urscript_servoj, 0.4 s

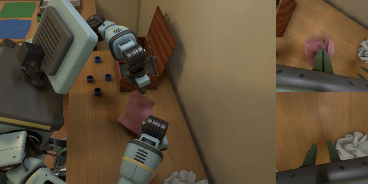R joints 129 47 -82 101 -84 102 -40, 525 -249 149, 0 0 -100, 100 7 0, 30. L joints 148 11 -90 83 100 -94 -93, 545 6 254, 25 2 -97, 25 -97 5, 2. Torso joints 310. Base. Camera 353 -606 959, 18 64 -74, 98 -19 7
servoj([2.2542, 0.8230, -1.4268, 1.7571, -1.4615, 1.7741, -0.6948]) # right
rq_move(186) # right
servoj([2.5912, 0.1896, -1.5729, 1.4440, 1.7458, -1.6428, -1.6284]) # left
rq_move(251) # left
set_torso([0.310])
set_base([0.000, 0.000, 0.0000])

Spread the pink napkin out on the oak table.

servoj([2.2551, 0.8227, -1.4267, 1.7572, -1.4613, 1.7749, -0.6945]) # right
servoj([2.5658, 0.2536, -1.5691, 1.6471, 1.7645, -1.6217, -1.5042]) # left
